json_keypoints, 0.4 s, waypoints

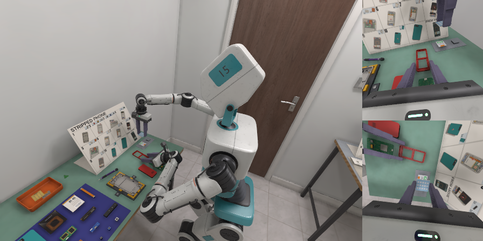R 604 -117 105, 0 0 -100, 99 -11 0, 44. L 509 -1 18, 84 -19 -50, -22 -97 0, 47. Base. Camera 89 710 807, 24 -82 -51, -94 -33 9
{"right": {"points": [603.7, -117.2, 225.2, 571.5, -113.4, 105.2, 635.6, -120.8, 105.1]}, "left": {"points": [408.0, 21.6, 77.7, 501.7, -34.3, 17.5, 516.7, 31.4, 17.5]}, "base": [0.0, 0.0, 0.000]}

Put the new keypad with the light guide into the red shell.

{"right": {"points": [601.9, -110.4, 221.0, 571.7, -107.2, 100.9, 633.1, -114.6, 101.2]}, "left": {"points": [403.7, 22.5, 83.2, 495.6, -40.8, 22.9, 514.0, 39.4, 22.9]}}
